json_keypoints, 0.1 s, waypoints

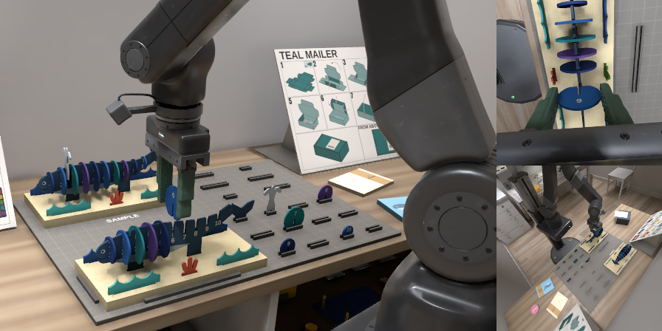R 469 65 123, 0 0 -100, 99 -16 0, 50. Base. Camera -161 562 487, 65 -67 -35, -69 -72 9
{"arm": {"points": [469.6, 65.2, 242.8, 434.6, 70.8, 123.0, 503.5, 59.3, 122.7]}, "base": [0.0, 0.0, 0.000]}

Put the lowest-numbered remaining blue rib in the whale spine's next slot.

{"arm": {"points": [470.6, 64.8, 242.5, 438.6, 69.9, 122.7, 501.4, 59.3, 122.4]}, "base": [-0.2, 0.5, 0.000]}
